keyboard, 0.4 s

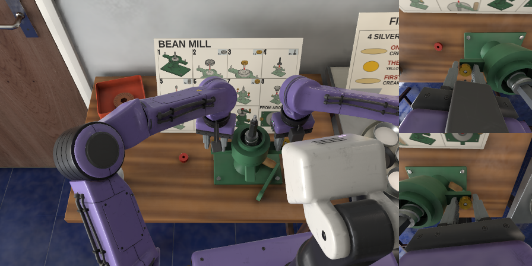R 210 851 507, 1 100 -1, 98 0 17, 34. L 20 852 508, 0 100 -1, 98 0 -20, 34. Base. Camera 979, -2 84 54, 100 3 0

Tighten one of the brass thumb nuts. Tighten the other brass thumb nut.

R> k1 q47 j1 x34 L> q48 x34
